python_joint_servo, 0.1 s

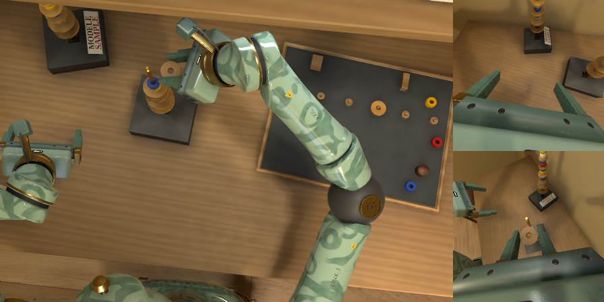R joints 124 21 -69 72 -95 92 -48, 619 7 325, 14 69 -71, 98 -20 0, 35. L joints 149 54 -103 138 117 -117 118, 504 248 218, 64 24 -73, 8 -97 -24, 110. Torso joints 148. Base. Camera 323 -120 1154, 19 2 -98, 10 -100 0
right.servo_j([2.159, 0.362, -1.204, 1.256, -1.653, 1.607, -0.833])
right.gripper.move(0.035)
left.servo_j([2.596, 0.950, -1.792, 2.408, 2.044, -2.040, 2.059])
left.gripper.move(0.110)
torso.move(0.148)
base.move(0.000, 0.000, 0.000)

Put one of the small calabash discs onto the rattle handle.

right.servo_j([2.162, 0.336, -1.208, 1.236, -1.657, 1.600, -0.826])
right.gripper.move(0.029)
left.servo_j([2.596, 0.952, -1.792, 2.408, 2.043, -2.039, 2.057])
